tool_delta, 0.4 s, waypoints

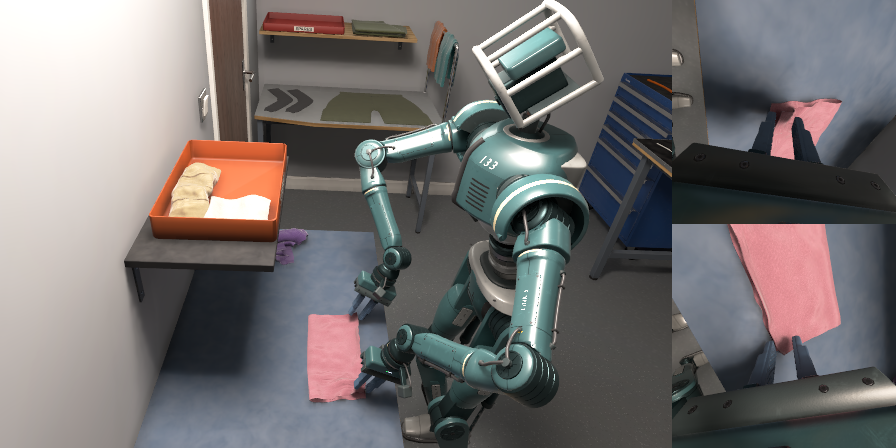R 118 992 1018, -45 88 -12, -89 -45 5, 24. L 125 990 768, -44 89 8, -90 -44 -5, 24. Base. Camera 1028, 3 56 83, 100 -6 0

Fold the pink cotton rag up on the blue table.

R501503458506499499500 L496502461507499503500 B500500500
